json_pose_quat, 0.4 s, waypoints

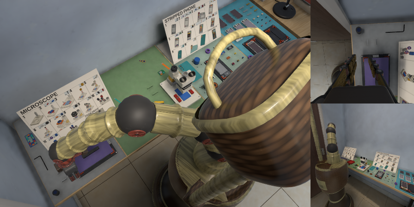R 460 471 926, 2 12 -99, 98 -19 0, 40. Base. Camera 42 404 2092, 29 -35 -89, -73 -68 3
{"arm": {"position": [0.460, 0.471, 0.926], "rotation": [0.039, -0.771, -0.634, -0.047], "gripper": 0.040}, "base": [0.000, 0.000, 0.000]}

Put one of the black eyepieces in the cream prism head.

{"arm": {"position": [0.472, 0.582, 0.889], "rotation": [0.049, -0.770, -0.633, -0.058]}}
